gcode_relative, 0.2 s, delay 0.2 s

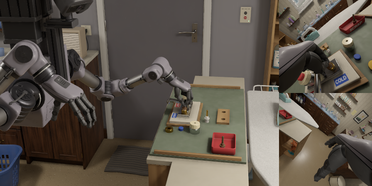R 304 -370 417, 0 0 -100, 100 0 0, 96, tips 15 -12 123, 26 105 124, 5 106 125, -16 106 122, -40 102 103. L 532 441 100, 7 0 -100, -100 1 -7, 0, tips 15 -46 120, 21 -53 124, 5 -59 126, -12 -43 56, -28 -40 51. Base. Camera 728 -1313 927, -21 89 -40, 98 21 -4

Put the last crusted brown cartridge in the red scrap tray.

T2 G91 G1 X-0.1 Y0.0 Z2.2
T2 M100 (thumb) 0.1 -1.2 -0.3
